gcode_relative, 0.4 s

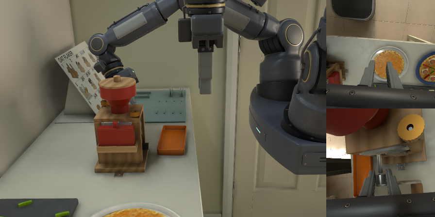R 542 -39 951, -40 37 -84, 91 1 -42, 20. L 345 343 1140, 0 0 -100, 0 100 0, 22. Base. Camera 387 909 1304, 6 -94 -34, -100 -5 -4

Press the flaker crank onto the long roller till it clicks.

T1 G91 G1 X0.4 Y10.4 Z0.2 A0.0 B0.0 C0.0 S13.9
